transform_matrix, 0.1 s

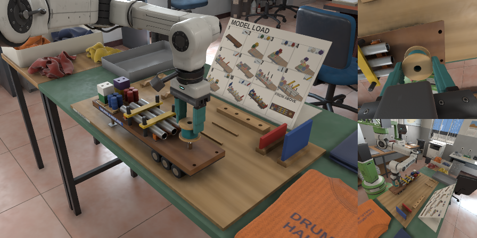R 623 -237 153, 0 0 -100, -31 -95 0, 54. Base. Camera -16 -607 606, 73 46 -51, 52 -85 -2
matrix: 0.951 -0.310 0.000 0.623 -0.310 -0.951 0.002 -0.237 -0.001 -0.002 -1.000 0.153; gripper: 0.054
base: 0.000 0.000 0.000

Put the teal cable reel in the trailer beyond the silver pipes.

matrix: 0.951 -0.311 0.000 0.621 -0.311 -0.951 0.000 -0.238 0.000 0.000 -1.000 0.149; gripper: 0.045
